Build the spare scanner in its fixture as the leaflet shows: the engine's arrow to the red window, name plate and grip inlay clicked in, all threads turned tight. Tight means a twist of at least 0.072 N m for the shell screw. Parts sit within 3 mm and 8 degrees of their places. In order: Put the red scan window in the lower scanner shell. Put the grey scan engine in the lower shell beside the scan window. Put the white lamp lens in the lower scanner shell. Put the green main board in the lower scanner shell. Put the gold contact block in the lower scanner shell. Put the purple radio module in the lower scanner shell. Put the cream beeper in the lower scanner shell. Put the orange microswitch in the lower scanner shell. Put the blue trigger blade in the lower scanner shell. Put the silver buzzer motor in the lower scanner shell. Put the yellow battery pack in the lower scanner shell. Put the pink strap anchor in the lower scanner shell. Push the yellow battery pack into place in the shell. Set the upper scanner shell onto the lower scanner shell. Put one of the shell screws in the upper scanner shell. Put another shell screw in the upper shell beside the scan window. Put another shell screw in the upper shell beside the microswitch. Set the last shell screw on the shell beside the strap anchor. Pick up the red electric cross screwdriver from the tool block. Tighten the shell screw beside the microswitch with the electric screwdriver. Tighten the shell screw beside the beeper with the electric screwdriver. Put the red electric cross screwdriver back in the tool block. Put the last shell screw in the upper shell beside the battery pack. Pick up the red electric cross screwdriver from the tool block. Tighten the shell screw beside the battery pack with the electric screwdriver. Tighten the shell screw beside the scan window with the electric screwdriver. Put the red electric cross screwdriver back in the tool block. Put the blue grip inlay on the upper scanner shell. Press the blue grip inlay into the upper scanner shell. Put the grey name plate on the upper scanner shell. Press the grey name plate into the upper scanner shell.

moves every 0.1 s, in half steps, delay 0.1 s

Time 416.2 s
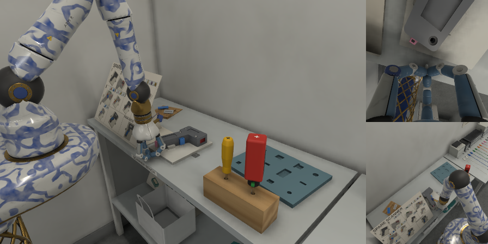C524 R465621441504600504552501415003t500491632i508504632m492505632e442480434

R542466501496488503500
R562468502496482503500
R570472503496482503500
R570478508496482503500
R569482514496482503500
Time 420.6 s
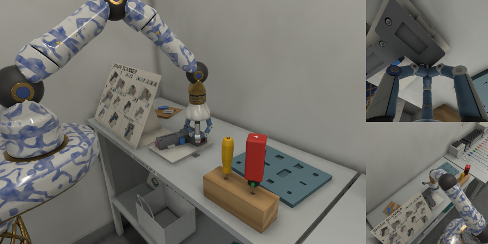C524 R509613455500600500581500442002t500493632i506505632m491506632e450495444

hold
hold
Rt500502499i497497498m503497498
hold
hold
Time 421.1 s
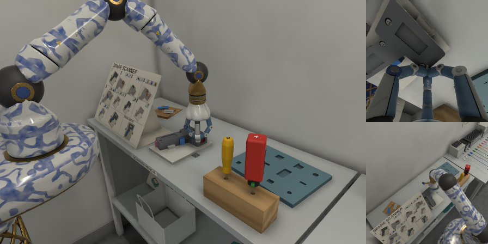C524 R509613455500600500581500442001t500493631i506505631m492506632e450495444

hold
hold
Rm504498498
Rt500499501i502500501m501499500
Rt500500501i500499500m502499499
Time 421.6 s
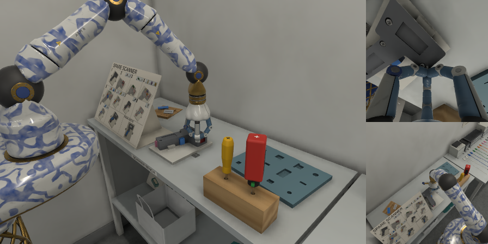C524 R509613455500600500581500442000t500493631i505504631m491506632e450495444

Rt500502499i497497498m504497497
hold
R498502504
R499500502
R499500502
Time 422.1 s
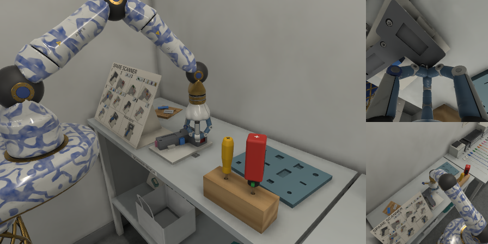C524 R509613455500600500581500442000t500493631i505504631m492505631e450495444

Ri498498499
hold
hold
R499500502
Rt500502499
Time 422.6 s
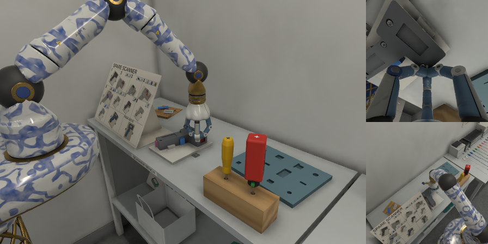C524 R509613455500600500581500442000t500494631i505503631m492505631e450495444

hold
hold
Rm504497498
hold
hold
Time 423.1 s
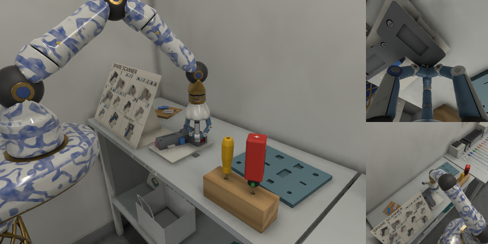C524 R509613455500600500581500442000t500494631i505503631m492505631e450495444

R501502498
hold
R500500500i497498499
hold
hold
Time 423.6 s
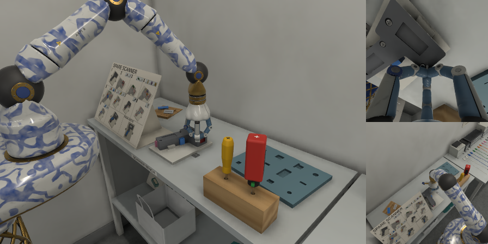C524 R509613455500600500581500442000t500494631i505503631m493504631e450495444

hold
hold
hold
hold
Rt500500501i500499499m502499499
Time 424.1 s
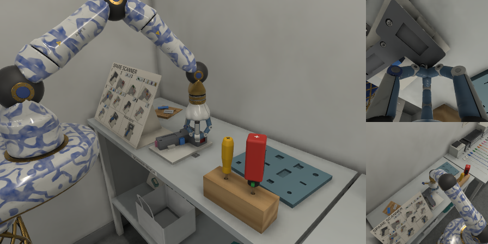C524 R509613455500600500581500442000t500494631i505504631m492504632e450495444

Rt500498501i502501501m499501501
Rt500496501i504502501m497501501
Rt500495501i504502501m496502501
Rt500491500i507503500m493503500
Rt500492501m495503500
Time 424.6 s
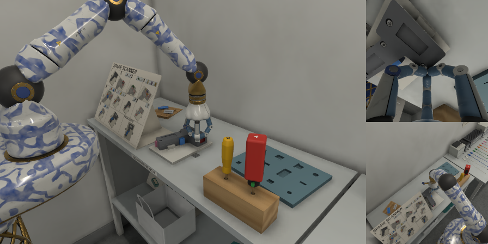C524 R509613455500600500581500442006t500490632i509506632m489506632e450495444

Ri505502501
hold
hold
hold
R501498503
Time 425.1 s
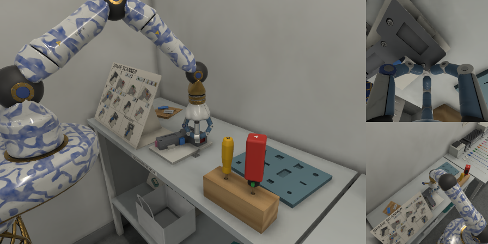C524 R509613455500600500581500442018t500483632i515508632m485508632e450495444

hold
R502494501
R502490501
R502484501
R502480501
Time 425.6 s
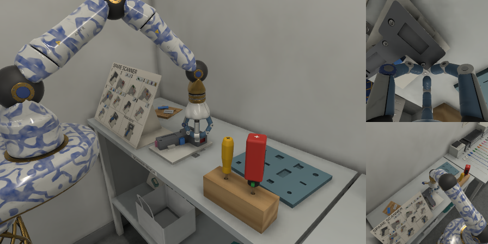C524 R509611455500600500581500442018t500483633i515508633m485508632e450494444

R500486500
hold
hold
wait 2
R503500495
R507498490
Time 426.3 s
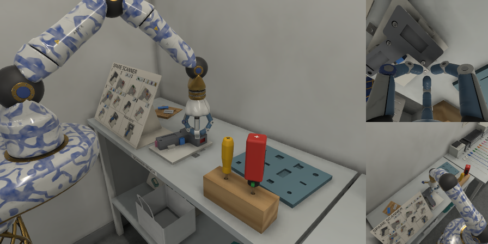C524 R509609455500600500581500442018t500483633i515508633m485508632e449493444

R513498482
R521498472
R528502462
R530506457
R528508462
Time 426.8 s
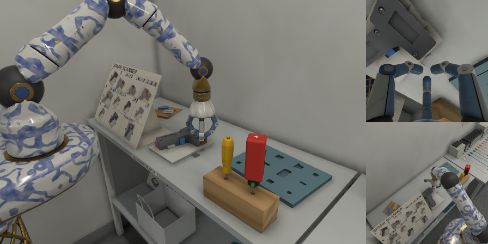C524 R513609449500600500581500442018t500483633i515508633m485508632e452494441

R522508469
R514508480
R508506488
hold
R501498498
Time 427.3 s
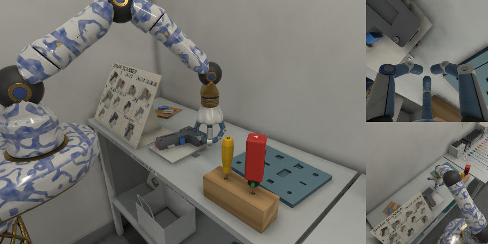C524 R518611442500600500581500442018t500483633i515508633m485508632e456497437

hold
R500500500
hold
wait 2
R500498500500496500500t500495500i505503500m495503500
R502498501500492500500t500489500i510506500m490506500
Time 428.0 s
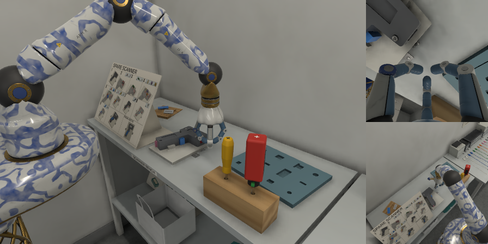C524 R519611442500600500581500442018t500483633i515508633m485508632e456497437

R502498501500484500500t500485502i514508502m486508503
R503498499500474500500t500485506i516509508m485509509
R504496500501466498500t500484513i513508512m485509513
R504496500501458498500t500483511i516509511m484509511
R504496500500454500500t500485507i513508506m487508506
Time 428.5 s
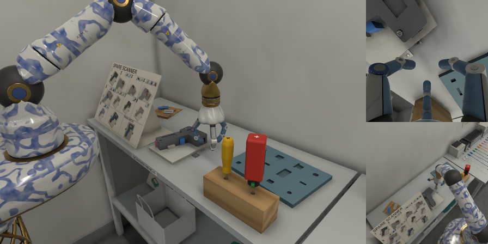C524 R519611442500600500593500462064t500461642i535520642m465520643e457496434

R506496501500454500500
R506496501501456498500
R506496501499456497500t500497500m498501500
R504498500499454497500
R505498503498454499500
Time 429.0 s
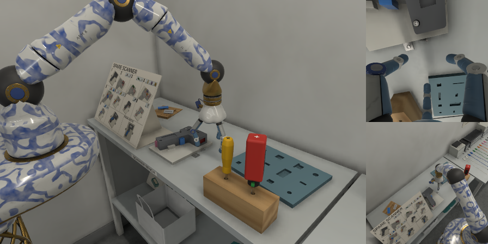C524 R521610442501600500600499501088t500448647i545526646m455527646e459495432

R506498501498454499500
R506498501499456497500
R507498504499456497500
R507498504499454497500
R505500503499456497500
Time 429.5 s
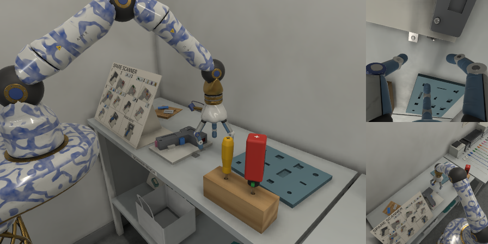C524 R523610443503600499588498547089t500447647i545526646m454527646e460495428

R504500504497456496500
R504500504497454496500
R504502504497454496500
R505502503496456498500
R503502504495456497500
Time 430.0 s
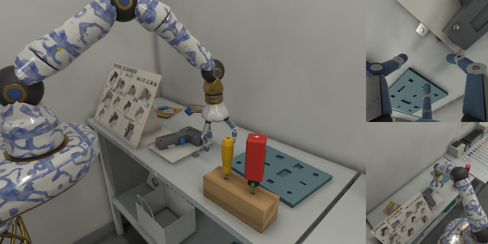C524 R524610443506600498563498578089t500447647i545526646m454527646e461495426

R502504505496454496500
R501506507495456497500
R502506505495456497500
R502506505495456497500
R500506504495456497500
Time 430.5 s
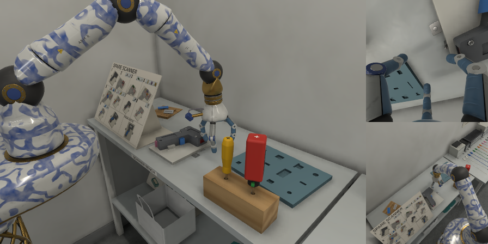C524 R525611445509600496525501597089t500447647i545526646m454527646e462496425

R502506505495456497500
R502506505496462496500
R500504504497472496500
R499502502496480498500
R500502500498488499500
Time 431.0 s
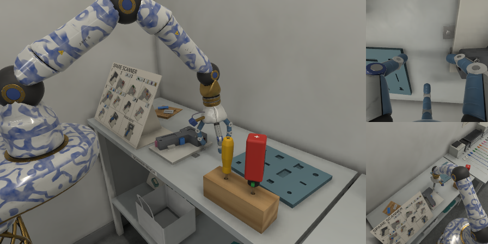C524 R525613446513599495486506599089t500447647i545526646m454527646e462497424

hold
hold
R500498500500500500500
hold
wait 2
R498506499
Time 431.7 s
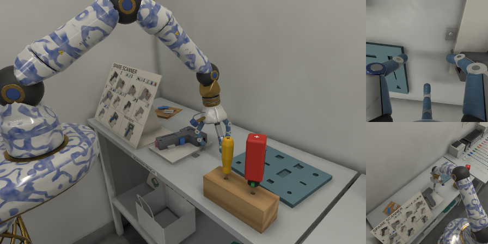C524 R525613446513599495483507598089t500447647i545526646m454527646e462497424

R496514498
R495518497
R496518500
R497514501
R500510500
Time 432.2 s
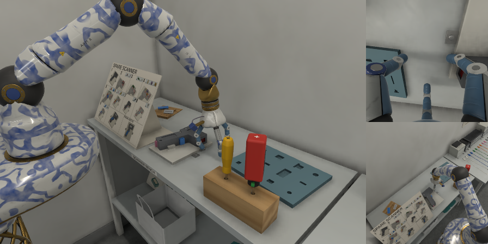C524 R524617446513599495483507598089t500447647i545526646m454527646e463498424

R500506500
R504504502
R506502505
R509500509
R511498510
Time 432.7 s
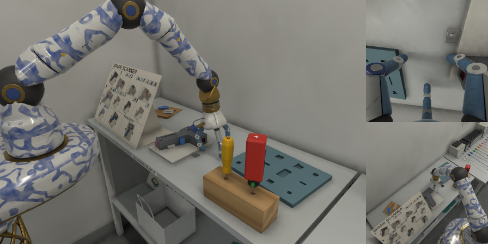C524 R525618447513599495483507598089t500447647i545526646m454527646e464500425

R513500511
R514500512
R515498514
R515500514
R514500512
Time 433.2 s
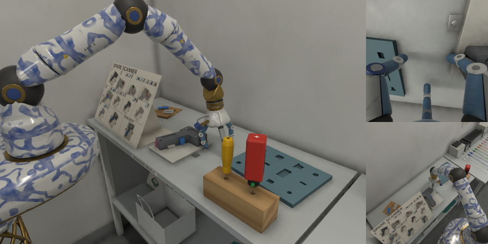C524 R530618451513599495483507598089t500447647i545526646m454527646e466504427

R513500511
R509500509
R504500504
hold
hold
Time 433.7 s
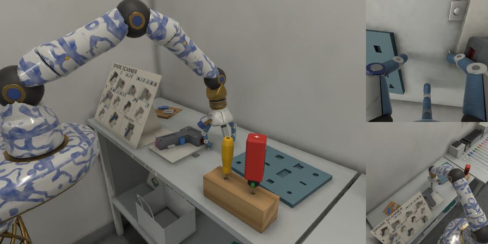C524 R532618452513599495483507598089t500447647i545526646m454527646e466506427

hold
hold
R504500504
R509500509
R510502512
R512502513i500501501
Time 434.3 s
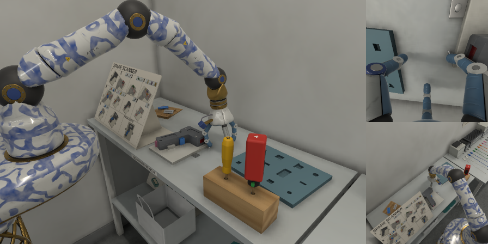C524 R533618453513599495483507598089t500447647i546526646m454527646e467507428

R513502513
R513500513
R513500513
R513500513i501503500
R511502514
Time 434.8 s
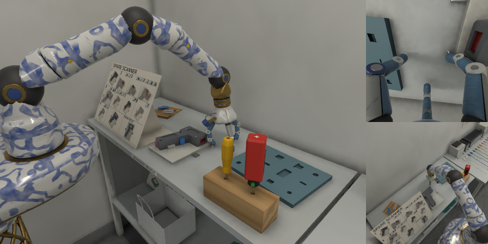C524 R536618457513599495482507598089t500447647i545524647m454527646e468511429

R509500513
R504500513i501501500
R503500513
Ri500499500
R501498503
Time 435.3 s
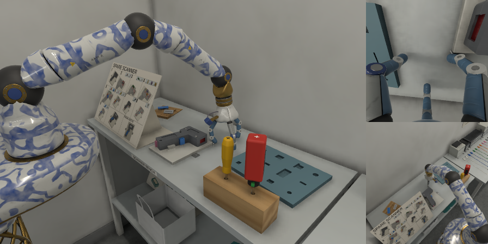C524 R538619461513599495483507598090t500447647i546527647m454527646e469514431

hold
hold
hold
R497498501
R495496502
R492496503
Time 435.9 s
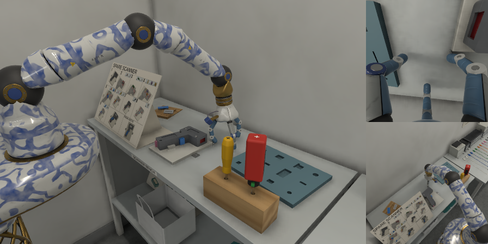C524 R538618461513599495483507598090t500447647i546527647m454527646e468514432

R490500502
R492502503
R498504504
R501504507
R501502512
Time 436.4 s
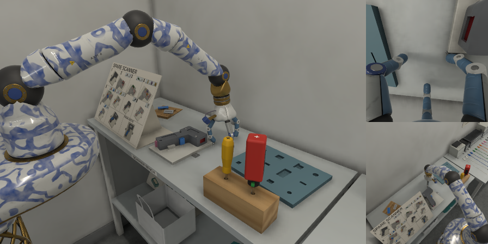C524 R537618462513599495483507598089t500447647i545525647m454527646e468513432

R504500515
R505498516
R504500518
R505500521
R508500520
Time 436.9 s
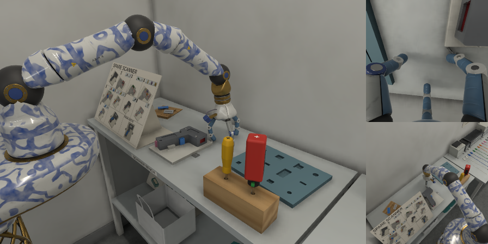C524 R538619466513599495483507598090t500447647i546526647m454527646e468516434

R507500517
R505500516
R506498514
R503500508
R501500503
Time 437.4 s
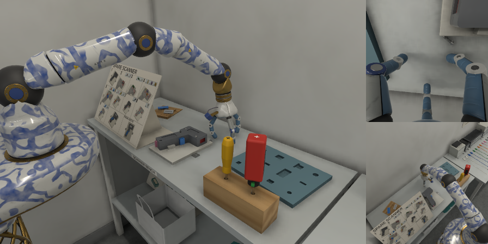C524 R539619471513599495483507598090t500447647i546526647m454527646e468521437

hold
hold
hold
R494494495
R485488490
R479486485
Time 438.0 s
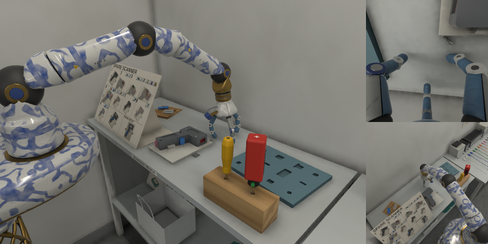C524 R539618470513599495483507598090t500447647i546526647m454527646e468520437

R478490482
R478496482
R479502483
R487506489
R496508496
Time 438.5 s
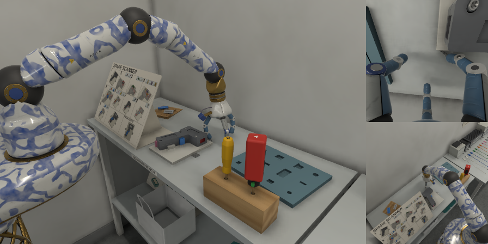C524 R533617466514599495483507598090t500447647i546526647m454527646e466511434

R500508500
R503504499
R507502499
R511502501
R515500501
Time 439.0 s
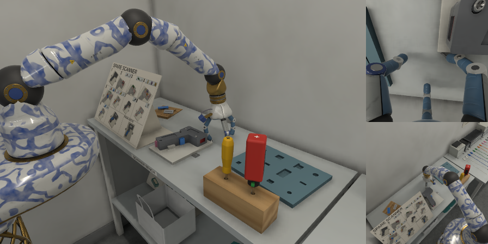C524 R534618466513599495483507598090t500447647i546527647m454527646e467512434

R516500499
R516502499
R518502500i499500500
R516502499
R516500499
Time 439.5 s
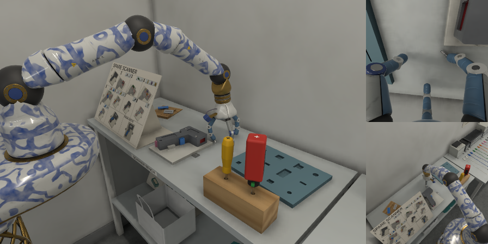C524 R538618466513599495483507598091t500447647i547527647m454527646e468516434

R515496501
R516492504
R518490504
R517492502
R511494501
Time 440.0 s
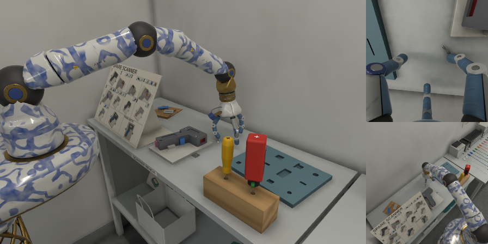C524 R543617466513599495483507598090t500447647i546527647m454527646e469520434

hold
hold
hold
hold
R492500498
R482502496
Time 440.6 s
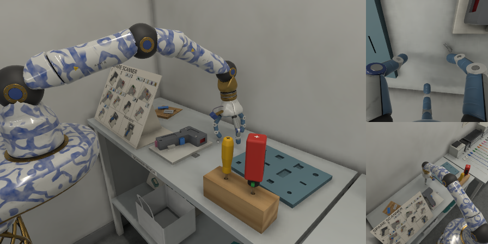C524 R543616466513599495483507598090t500447647i546527647m454527646e470521434

R479502494
R480502495
R484506496
R492508498
R498508499
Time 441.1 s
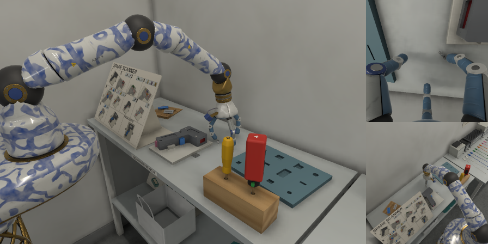C524 R538618465513599495483507598090t500447647i546527647m454527646e468515434

R504506500
R509504500
R512500499
R516498499
R516500499
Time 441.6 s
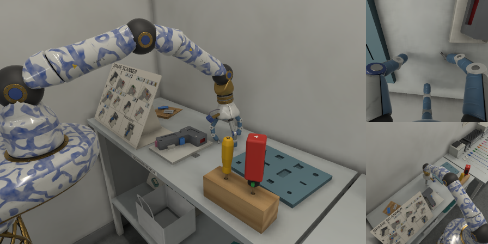C524 R540618465513599495483507598090t500447647i546527647m454527646e469518434

R519500498
R519500498
R519500498
R517500497
R513500497
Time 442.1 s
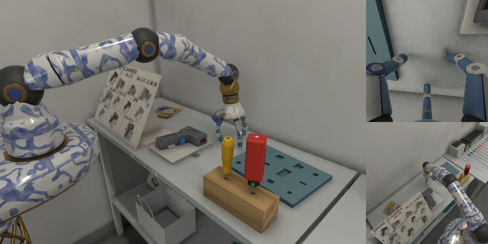C524 R545619465513599495483507598090t500447647i546527647m454527646e471524433

R507500499
R504494500
R502490501
R501484503
R499482502
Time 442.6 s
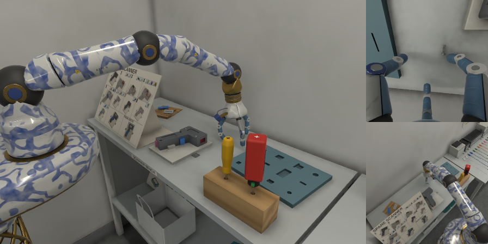C524 R547617465513599495483507598090t500447647i546527647m454527646e471525433

R499488502
hold
hold
R500498500
hold
hold
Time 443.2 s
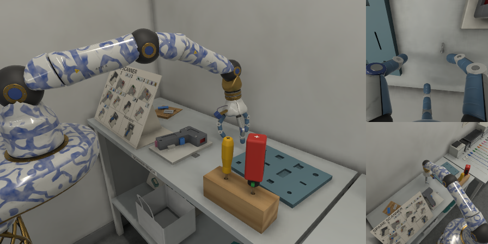C524 R547615465513599495483507598090t500447647i546527647m454527646e471524433

R498500499t500505500i495497500m505497500
Rt500511497i490494497m510494497
R496500500501500503500t500512496i490494496m510494496
R493500501t500511492i490494491m510494491
R493500501501498503500t500510490i489494488m511494488
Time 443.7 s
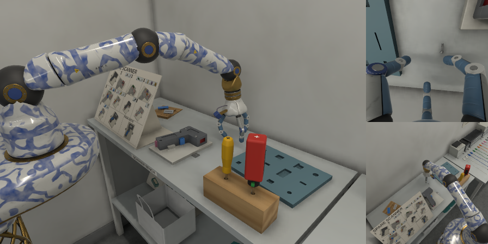C524 R546615465513599495483507598071t500457644i538522644m462522644e471524433

R491498500501498503500t500512490i490494490m511494490
R491498500502500505500t500510494i490494495m510494495
R488500501t500506497i491495498m509494498
R488502501500498504500i490494500m509494500
R488500501502498505500t500502500i495497500m504497500
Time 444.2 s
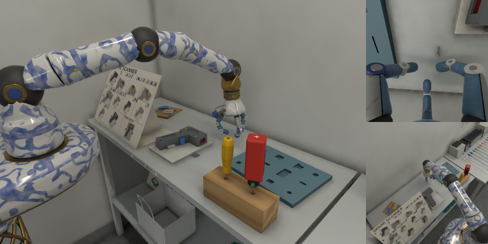C524 R544615465509599497482505598037t500473633i523513633m478513633e471523433

R488500501t500505500i496497500m504498500
R488500501501500503500t500507500
R488500501500500504500
R489502499502500505500t500504500i499500500
R489504499t500501499i497499499m503499499
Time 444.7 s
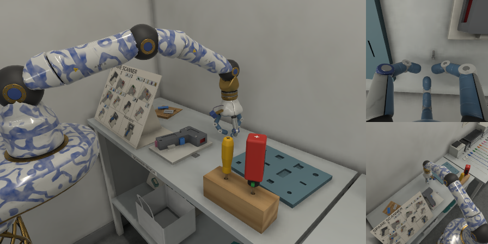C524 R541615465506600497481504598023t500479633i516509633m484509633e471522432

R488502501501500503500t500504497i493496496m507496496
R490504502501498503500t500501499i499499499m501499499
R491506500503498504500t500501501i502501501m498501501
R492506498503500504500
R494506499501500503500
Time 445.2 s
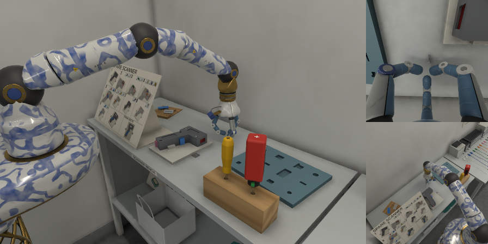C524 R537617466502600499480501598018t500482632i514508632m486508631e471520431

R495510502
R496510500501500503500
R498508499
R498506499
R499504502
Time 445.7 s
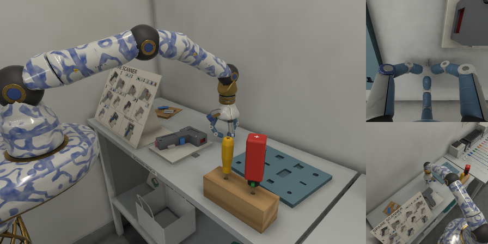C524 R536619465500600500480500598020t500482633i515509633m484509632e471522431

R499502502
hold
hold
hold
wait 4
R500508500499500502500
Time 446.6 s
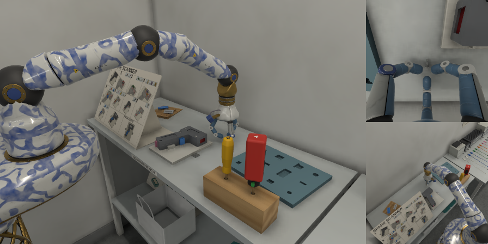C524 R536620466500600500480500598020t500482633i515509633m484509632e471522431

R500514500
R500518500
R500516500
R500514500
R500512500
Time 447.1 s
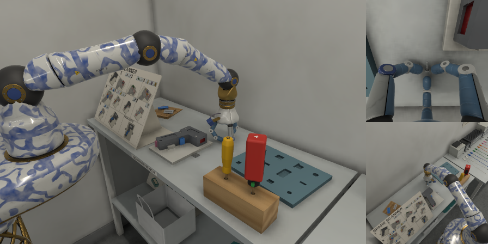C524 R536624466500600500480500598020t500482633i515509633m484509632e472525431

R500508500
R500506500
hold
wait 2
R498502499
R498504499
